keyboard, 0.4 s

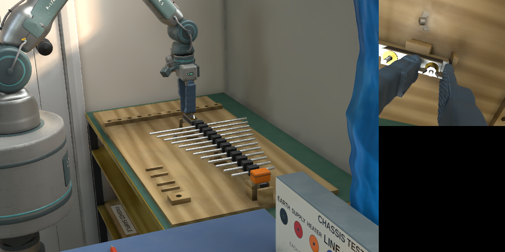R -38 612 1921, 0 100 0, -32 0 95, 30. Base. Camera 707, -2 33 94, 100 5 0

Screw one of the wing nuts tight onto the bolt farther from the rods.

> d11 s3 e45 x9
